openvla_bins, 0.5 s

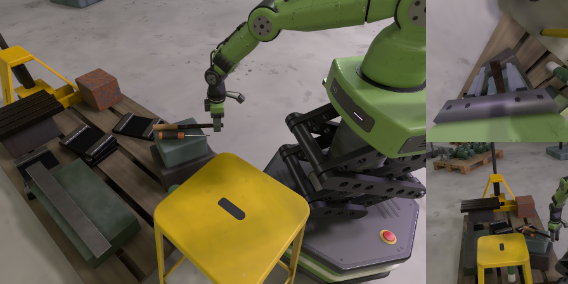R 16 -70 1038, 2 71 71, 4 71 -71, 41. Camera 1056, -2 -71 -71

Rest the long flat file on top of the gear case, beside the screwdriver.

128 97 96 128 128 128 112
